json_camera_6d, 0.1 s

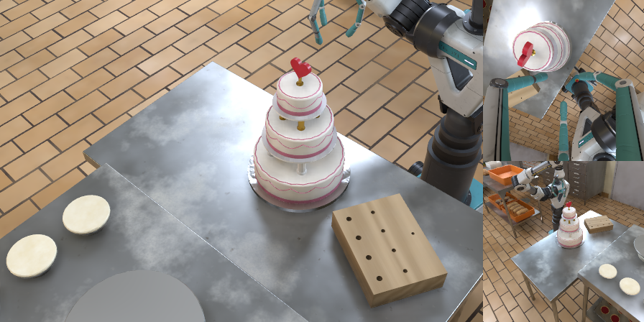R 215 -311 1426, 9 66 75, 69 -58 43, 70, tips 0 -42 200, 36 20 199, -35 21 199. Base. Camera 1292, -6 -67 -74
{"arm": {"position": [0.215, -0.311, 1.426], "rotation": [-0.721, -0.474, 0.505, 0.687, -0.583, 0.434], "gripper": 0.070, "thumb": [0.000, -0.042, 0.200], "index": [0.036, 0.020, 0.199], "middle": [-0.035, 0.021, 0.199]}, "base": [0.000, 0.000, 0.000]}

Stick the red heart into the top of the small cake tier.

{"done": true}
